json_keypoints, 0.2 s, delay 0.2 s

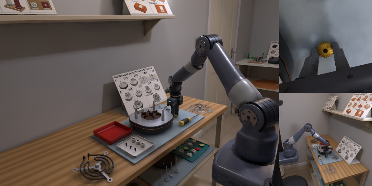R 562 -175 29, 0 0 -100, -1 -100 0, 29. Base. Camera -108 803 571, 67 -67 -31, -72 -69 -5
{"arm": {"points": [561.3, -174.5, 148.8, 562.0, -150.6, 28.7, 561.4, -199.1, 28.8]}, "base": [0.0, 0.0, 0.000]}

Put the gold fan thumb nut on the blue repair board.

{"arm": {"points": [560.6, -174.6, 144.6, 561.2, -164.8, 24.6, 561.0, -185.0, 24.6]}, "base": [0.1, 0.1, 0.000]}
